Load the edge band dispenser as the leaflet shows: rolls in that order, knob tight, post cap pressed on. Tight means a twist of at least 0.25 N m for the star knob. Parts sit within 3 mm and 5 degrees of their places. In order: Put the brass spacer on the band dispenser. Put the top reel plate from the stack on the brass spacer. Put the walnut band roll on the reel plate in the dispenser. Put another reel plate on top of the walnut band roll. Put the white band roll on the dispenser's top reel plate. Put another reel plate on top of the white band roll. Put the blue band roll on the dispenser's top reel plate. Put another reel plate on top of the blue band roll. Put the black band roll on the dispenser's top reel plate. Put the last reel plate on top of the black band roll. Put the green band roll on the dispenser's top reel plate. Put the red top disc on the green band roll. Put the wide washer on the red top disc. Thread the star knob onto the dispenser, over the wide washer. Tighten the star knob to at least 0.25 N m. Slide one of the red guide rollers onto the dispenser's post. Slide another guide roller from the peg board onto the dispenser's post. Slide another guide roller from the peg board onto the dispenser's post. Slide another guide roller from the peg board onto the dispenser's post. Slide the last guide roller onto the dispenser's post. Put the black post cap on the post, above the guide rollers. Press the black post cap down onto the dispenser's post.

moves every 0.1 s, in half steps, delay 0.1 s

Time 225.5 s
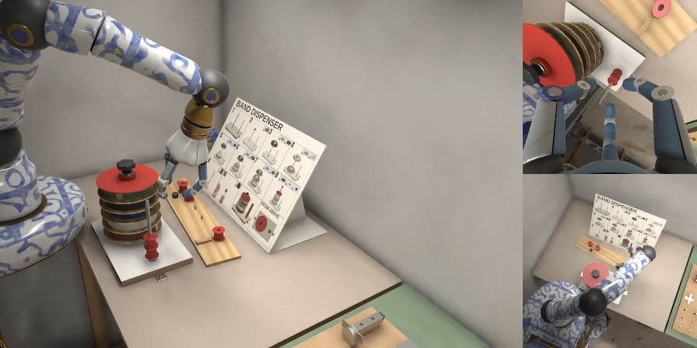C528 R458624464468595507553524419044t500469647i526515646m474515647e404534443

R561582553502460469500
R557582550501462471500
R551576544499466473500
R542566536498472477500e534528511
R530550526498478483500
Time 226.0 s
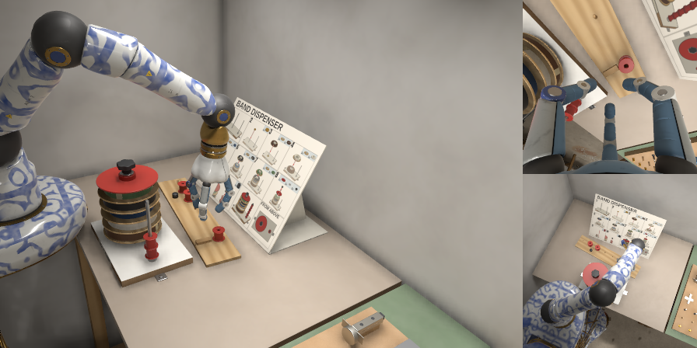C528 R474646478491600501582508443044t500470647i526515646m474515647e415542447

R520534518499486489500
R510518509500494494500
hold
hold
hold
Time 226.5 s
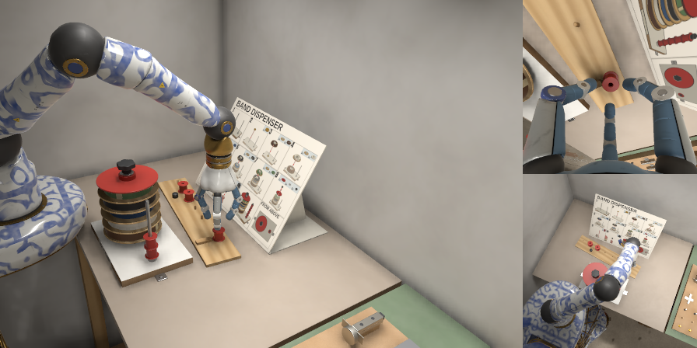C528 R479654482499600500588501453044t500470647i526515646m474515647e420546448

R500512498t500502500i498499500m501499500
R501524494t500504499i496498499m505497498
R501534494t500502500i498499500m501499500
R500538498t500503499i497498499m504498499
R500532500t500501501i499500501m501500501
